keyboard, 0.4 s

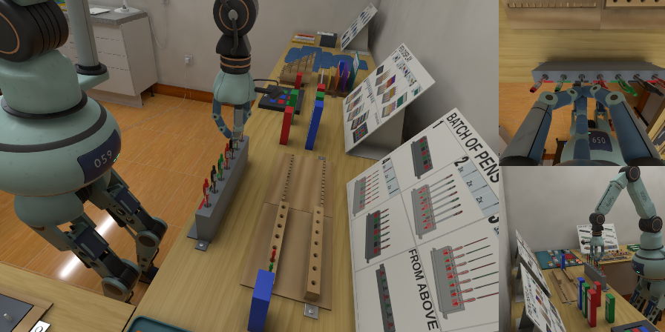R -17 330 532, 0 100 0, -70 0 -71, 1, tips 0 -7 146, 7 4 146, -8 5 147. Base. Camera 1270, 4 62 78, 100 -6 0

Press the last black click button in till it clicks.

> f6 x1
